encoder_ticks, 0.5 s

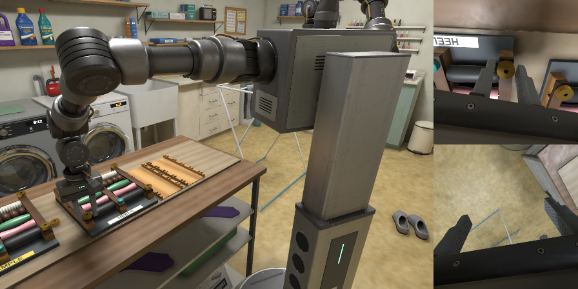R joints 135 33 -91 137 -76 43 -160, 339 -187 453, 0 0 -100, 0 100 0, 110. L joints 71 110 -115 95 -47 3 91, 120 712 77, 0 0 -100, -28 96 0, 31. Torso joints 834. Base. Camera -610 589 582, 85 -34 -40, -36 -93 1
3588,2420,1017,3605,1188,2537,224,110,2860,3299,736,3128,1515,2079,3083,31,834,0,0,2048

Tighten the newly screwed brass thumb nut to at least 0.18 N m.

3588,2420,1017,3605,1187,2538,223,110,2860,3300,737,3130,1515,2078,3103,13,834,0,0,2048
